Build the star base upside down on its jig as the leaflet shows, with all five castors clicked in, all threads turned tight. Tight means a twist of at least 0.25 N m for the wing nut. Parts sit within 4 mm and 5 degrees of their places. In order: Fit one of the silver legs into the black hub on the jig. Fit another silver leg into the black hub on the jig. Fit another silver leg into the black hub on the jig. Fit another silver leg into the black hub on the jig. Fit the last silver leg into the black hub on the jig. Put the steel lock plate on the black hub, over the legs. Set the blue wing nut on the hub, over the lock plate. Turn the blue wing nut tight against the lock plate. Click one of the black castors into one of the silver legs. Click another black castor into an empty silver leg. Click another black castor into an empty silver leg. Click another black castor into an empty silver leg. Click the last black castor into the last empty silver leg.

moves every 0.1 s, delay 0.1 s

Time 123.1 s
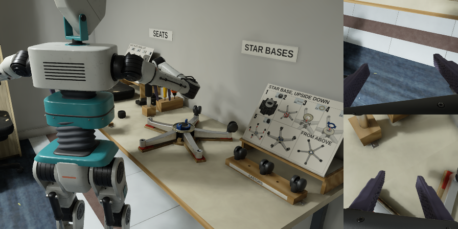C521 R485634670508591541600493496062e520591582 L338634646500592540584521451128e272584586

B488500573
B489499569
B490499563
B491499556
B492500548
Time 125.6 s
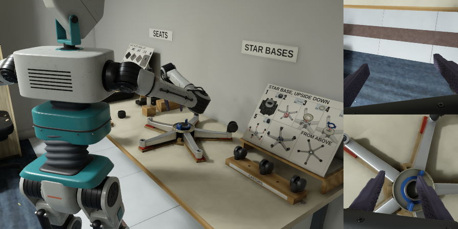C521 R507634620514591540598493480062e528591528 L358634620506592539576522438128e283585572

L499501501
R499500501
hold
hold
hold
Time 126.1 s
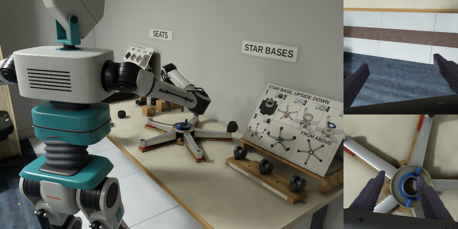C521 R508634620515591539598493479062e528591527 L359634620507592539575521437128e283584573

R511502489499499500500
R524504476498497500500
R533506466497493500500
R537508461495489500508
R539508459494486501500
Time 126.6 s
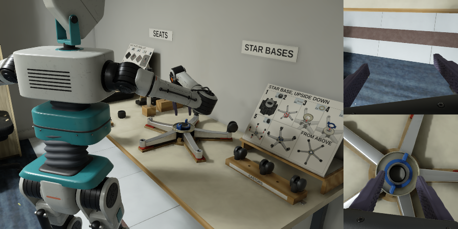C521 R519636608512592537599492487062e533587515 L359634620507592539575521437128e283584573

R539508459494485501500
R540508458494485501500
R539508458494485501500
R539507459495485501500
R539507459495485501500
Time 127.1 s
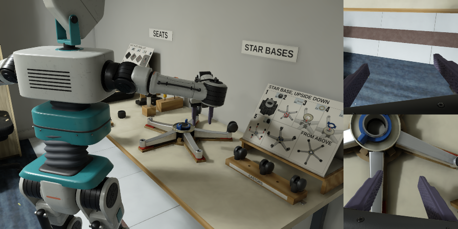C521 R542640586501596529598494517070e538571493 L359634620507592539575521437128e283584573

R540508458495485502500
R539508458496484502500
R539508459496484502500
R539508459496485502500
R537508461497487502500
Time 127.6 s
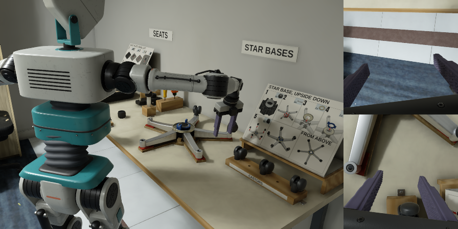C521 R565644564490598520590500545070e537562486 L359634620507592539575521437128e283584573

R533507464498489502500
R527505471498493501500
R521504479
R512502489
R503501496
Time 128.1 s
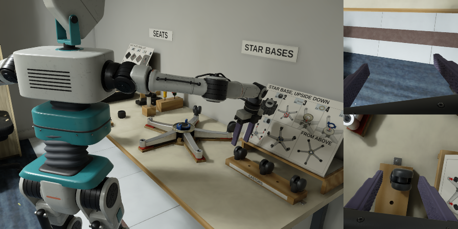C521 R581647549485598516583503556070e538565488 L359634620507592539575521437128e283584573

hold
hold
R501509501500499500500
R502518501
R501523500
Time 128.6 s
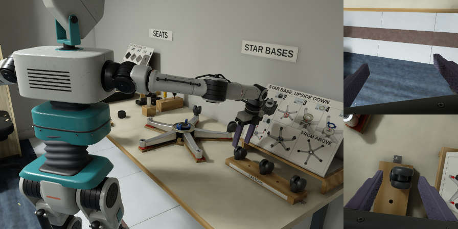C521 R582650548485598515582503557070e538566488 L359634620507592539575521437128e283584573

R500523499500500499500
R500520500
R500516500500500500460
R500509500500500500460
R500503500500500499460
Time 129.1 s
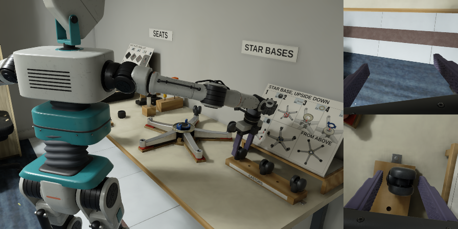C521 R582661548486598515582503557070e537572491 L359634620507592539575521437128e283584573

hold
R500499500500500500460
R500499500500500501490
R500497500500500500490
R500484500500500500490
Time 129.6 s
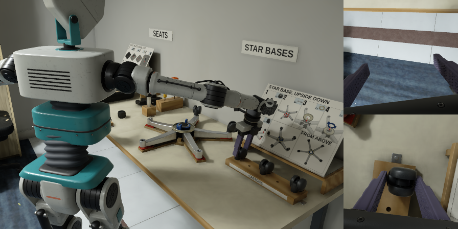C521 R582661548486598515582503557056e537572491 L359634620507592539575522437128e283584573

R499470500500501500500
R497464501501508500500
R495466502501516500500
R494473503500525500500
R492482503500531500500
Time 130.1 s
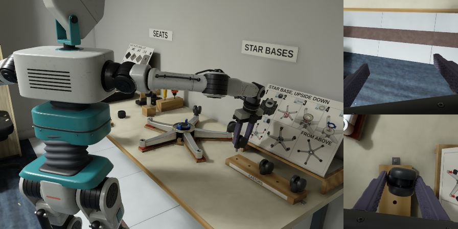C521 R580645549490598518591502541055e537561485 L359634620507592539575522437128e283584573

R490486503501534500500
R488488503501535500500e493473488
R487491504500535500500
R486494504500534500500
R485496504500534500500
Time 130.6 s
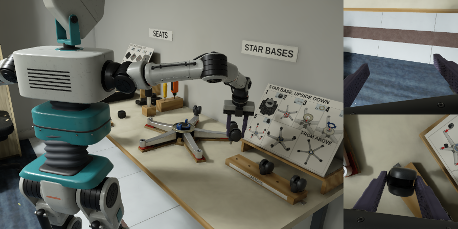C521 R574639550504598520597501477055e534546478 L359634620507592539575522437128e283584573

R484497504501535500500
R484499503500535501500
R484499503500535501500
R484501503500535500500
R483502502500534500500
